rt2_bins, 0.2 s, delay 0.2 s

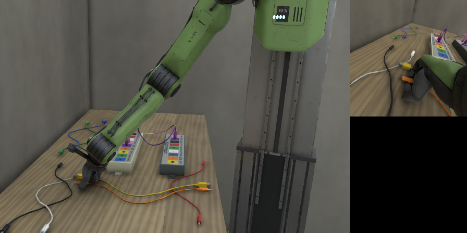R 216 -577 -4, 13 -36 -93, -95 -32 -1, 14, tips 18 26 106, 17 68 108, 6 44 74, -10 40 66. Base. Camera 1106 57 543, -91 -33 -27, -35 93 4

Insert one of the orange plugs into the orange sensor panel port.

0 128 128 128 128 128 128 228 128 131 128 129 124 127 128 128 128 128 128 128 128 128 128
